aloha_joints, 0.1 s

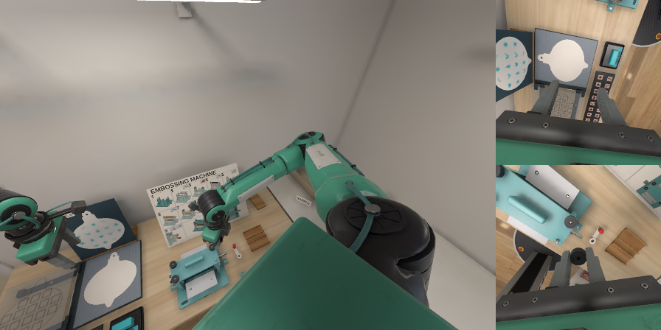R joints 66 51 -96 126 62 -79 -129, 411 -194 210, 1 0 -100, 47 -88 0, 23. L joints 101 33 -115 96 -82 70 -48, 608 158 333, 0 0 -100, -95 31 0, 59. Torso joints 865. Base. Camera 118 -59 844, 54 -52 -66, -69 -73 0
[1.771, 0.571, -2.010, 1.682, -1.438, 1.225, -0.832, 0.54, 1.156, 0.882, -1.675, 2.199, 1.088, -1.387, -2.251, 0.21, 0.865, 0.000, 0.000, 0.000]

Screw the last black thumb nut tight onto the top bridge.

[1.771, 0.572, -2.010, 1.682, -1.438, 1.225, -0.832, 0.54, 1.177, 0.847, -1.691, 2.223, 1.095, -1.402, -2.361, 0.00, 0.865, 0.000, 0.000, 0.001]
